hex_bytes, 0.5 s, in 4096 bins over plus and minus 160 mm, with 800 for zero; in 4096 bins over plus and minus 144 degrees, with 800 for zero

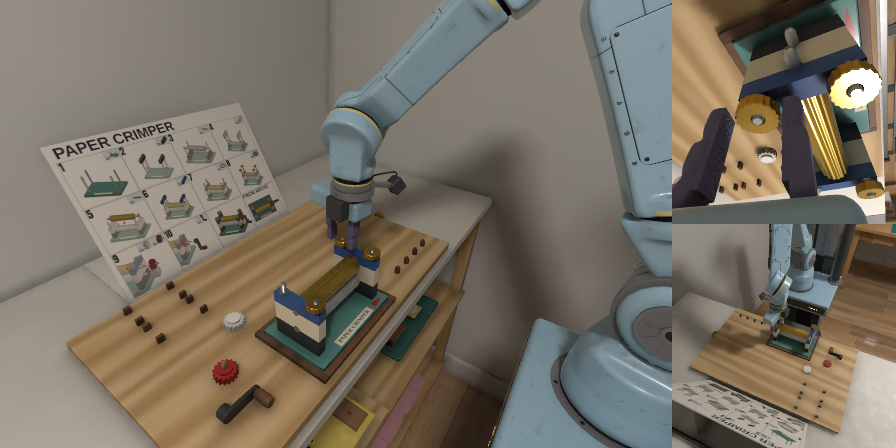R 31 345 508, 0 100 0, 71 0 -71, 37. Camera 1277, 1 52 85, 100 -2 0

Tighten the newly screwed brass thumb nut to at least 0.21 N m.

8C179B8078058004B27D9
